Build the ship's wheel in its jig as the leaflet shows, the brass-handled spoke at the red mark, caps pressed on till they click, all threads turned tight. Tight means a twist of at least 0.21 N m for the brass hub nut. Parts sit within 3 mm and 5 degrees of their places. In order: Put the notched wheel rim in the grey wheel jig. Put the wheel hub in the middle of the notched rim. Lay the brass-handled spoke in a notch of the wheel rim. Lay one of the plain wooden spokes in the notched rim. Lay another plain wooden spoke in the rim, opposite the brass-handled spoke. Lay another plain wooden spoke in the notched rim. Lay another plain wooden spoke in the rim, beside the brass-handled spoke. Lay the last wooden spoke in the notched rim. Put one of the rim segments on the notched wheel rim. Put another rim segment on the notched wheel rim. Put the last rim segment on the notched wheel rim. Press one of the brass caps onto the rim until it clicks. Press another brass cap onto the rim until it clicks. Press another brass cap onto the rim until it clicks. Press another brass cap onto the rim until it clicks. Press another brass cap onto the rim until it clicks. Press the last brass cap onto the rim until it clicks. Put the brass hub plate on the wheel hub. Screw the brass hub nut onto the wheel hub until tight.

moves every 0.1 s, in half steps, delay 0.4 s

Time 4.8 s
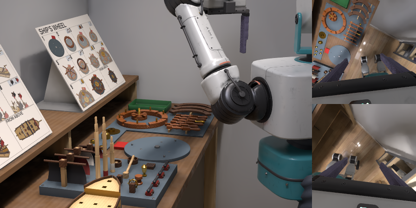C516 R647600673500600500595500532128e711535631 L554576664500600500595500532128e519526601

B514501570
B514501574
L498500499 B514501577
B515501579
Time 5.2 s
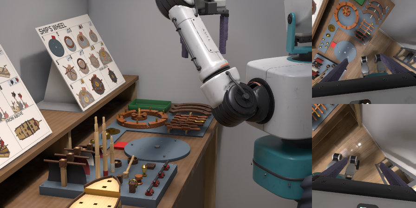C516 R624600683500600500587500549128e693535656 L534576657500600500587500549128e512526587

B515501580
B515501580
B515501579
B514501577
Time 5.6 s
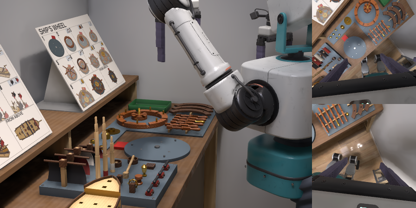C516 R594600689500600500573500568128e668535679 L513576643500600500573500568128e508527570

B514501573
B513501568
B512501563
B510501557
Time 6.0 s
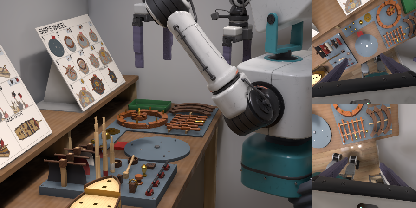C516 R563601688500600500555500584128e638535696 L495576623500600500554500584128e508527551

B509500550
B508500542
L501500503 B507500533
R502500501 B505500524
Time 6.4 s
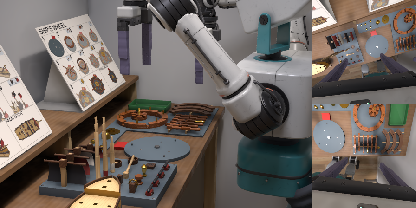C516 R538600681500600500537500593128e610535704 L485576605500600500537500593128e511527537

B503500515
L501500503
hold
hold
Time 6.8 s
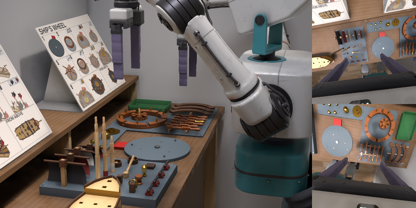C516 R526600676500600500527500596128e595535706 L481576594500600500527500596128e514527529

hold
hold
hold
R499498506499502502500
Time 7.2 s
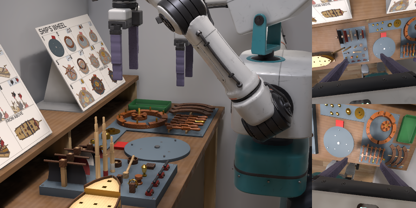C516 R525600676500600500526500596128e594535706 L480576594500600500526500597128e514527529

R499496515498504504500
R500492525500506504500
R500488534499510506500e526510507
R500488541497514510500e535514510
R503488549494514511500e541522516
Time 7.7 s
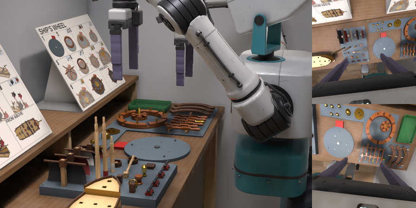C516 R525600677499600500527501596128e594535706 L480576594500600500526500597128e514527529

R505488557493516512500e543530517
R507490563493518512500e545538518
R509494567493518512500e544544520
R510502569491518513500e542552523
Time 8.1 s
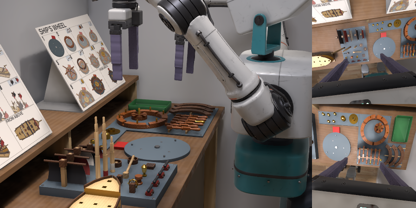C516 R525597686492600497536506593128e602540710 L480576594500600500526500597128e514526529

R509510567488518514500e539560524
R509518562486516513500e533566523
R505524557485512510500e522572523
R498534549485510510500e510578524
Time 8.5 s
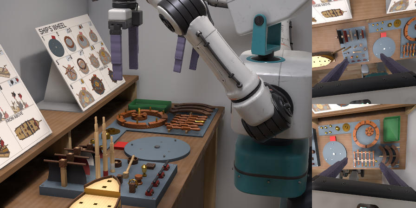C516 R527596699482598493546515588128e609547713 L480576594500600500526500597128e514527529

R490542540486508508500e502578522
R483546527485504507500e487574520
R472550514485498506500e473574520
R461550504488494505500e457570520
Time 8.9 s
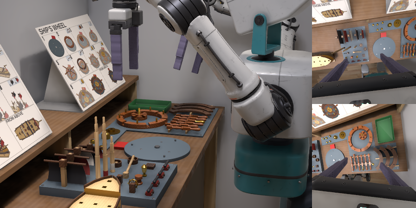C516 R528602713470594482553532579128e617567720 L480576594500600500526500597128e514527529

R452548492490492501500e447568514 Le501500498
R445544479493488501500e436558513
R434540466496484500500e424548509
R433546456498484495500e411538504
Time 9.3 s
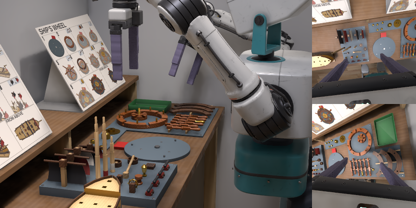C516 R523611717466590473551542575128e614579723 L480576594500600500526500597128e514527529

R435546448501484489500e410524498
R439546441506484485500e408512493
R443538441510484485500e406502488
R447528446515484485500e409494482
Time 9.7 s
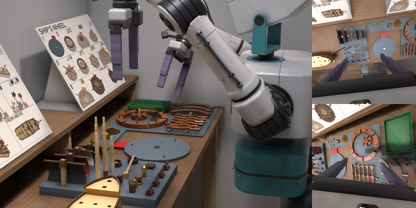C516 R508622710471589464543546578128e595594726 L480576594500600500526500597128e514527529

R453520452518486487500e418482480
R459514459521488491500e427476478
R465508467523488492500e437476477
R469502474523490492500e445472476
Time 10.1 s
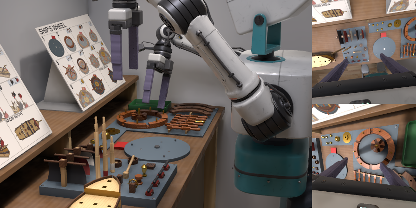C516 R496630698487594468538535586128e574595723 L480576594500600500526500597128e514526529

R473498478522492494500e449470477
R476494485521494495500e462472477
R481494489517494498500e469476481
R485494494514496499500e476480485 Le500498500
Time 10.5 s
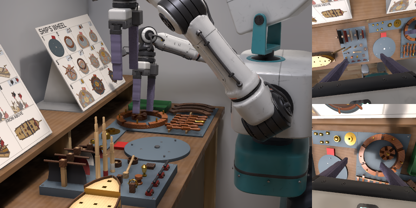C516 R489632691495598481532519593128e563591719 L480576594500600500526500597128e514526529

R490494497510498499500e483486489
R495496497507498499500e492488493
hold
R498498499
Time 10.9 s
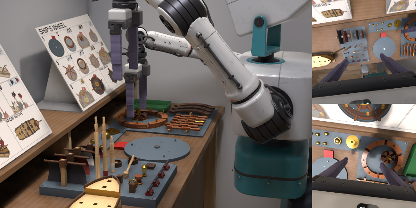C516 R483631687500600497528503596128e552584714 L480576594500600500526500597128e514527529

hold
hold
R500502500500500500460
R500510500500500500460
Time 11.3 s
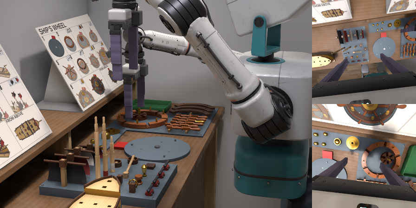C516 R483630687500600500527500596128e550583713 L480576594500600500526500597128e514527529

R500516500500500500460
R500516500
R500514500500500500460
R500508500500500500460
R500504500500500500460
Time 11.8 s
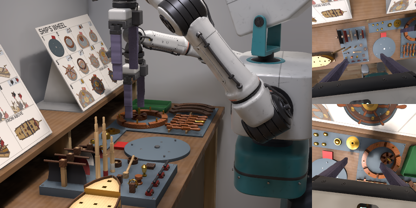C516 R482631687500600500527500596128e551583713 L480576594500600500526500597128e514527529

R500502500500500500477
hold
hold
R499510502
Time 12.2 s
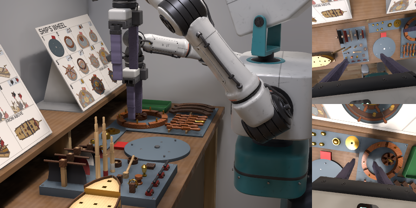C516 R482634687500600500527500596048e551584713 L480576594500600500526500597128e514527529

R501522503
R502532501
R500534500
R500530500
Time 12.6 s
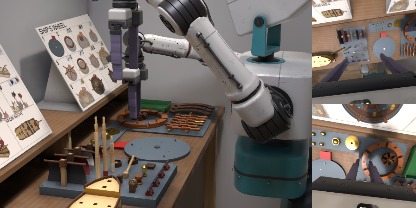C516 R482634687500600500527500596036e551585713 L480576594500600500526500597128e514527529

R500526500
R500518500
R500510500
hold
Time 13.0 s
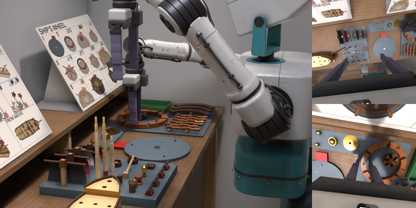C516 R482641687500600500527500596036e552587713 L480576594500600500526500597128e514527529

hold
R500500500500500500464
hold
hold
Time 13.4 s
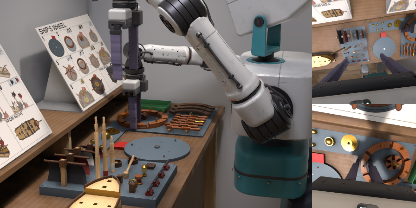C516 R483644687500600500527500596036e552589714 L480576594500600500526500597128e514527529

hold
hold
hold
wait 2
R500480500 L499500493
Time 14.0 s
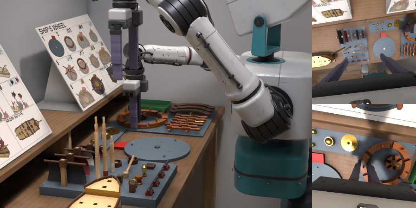C516 R483645687500600500527500596021e552589714 L480576594500600500526500597128e514527529

R500458500 L501500482
R499440497 L500500466
R501434489 L499498452e504494455
R506446460 L500500438e507496442
R513466430e486470488 L501500428e510504437
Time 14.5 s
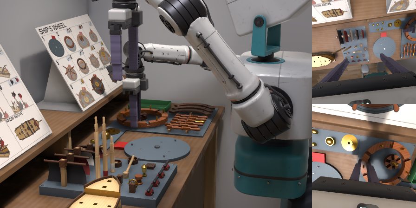C516 R483640687500600500527500596021e552587714 L480576592500600500526500597128e514527528

R520484401e478478481 L499500419e512512432
R521492386e467488473 L498498412e513514430
R521498379e459492466 L500500409e516518429
R522500377 L499500410e519520433
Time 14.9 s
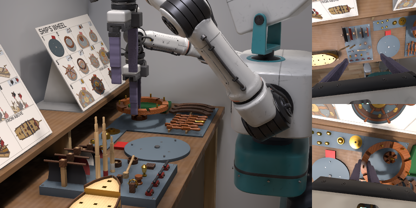C516 R484629679500600500527500596021e549581712 L480576579500600500526500597128e516527515

R523500378 L499500415
R523498378 L498500424
R523502378 L499500436
R521508382 L499500447
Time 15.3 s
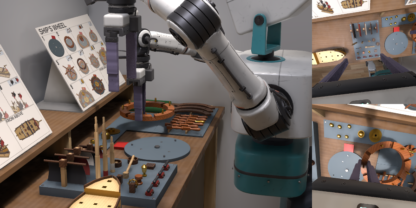C516 R489629653500600501527500596021e541578704 L480576560500600501526499597128e520531500

R519526399 L500500463
R515540422 L499500477
R509544455 L500500491
R503538481
